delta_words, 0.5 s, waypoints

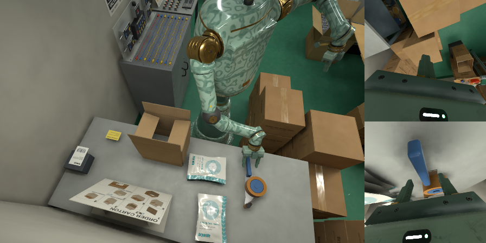R 380 1091 308, -3 82 -58, 100 0 -5, 65. L 795 788 766, 17 96 -20, 76 0 65, 0. Base. Camera 1148, -2 87 49, 100 2 0

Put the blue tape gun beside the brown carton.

R left 2 down 38 near 26 close 21 L right 0 tipaway 0 B500500501
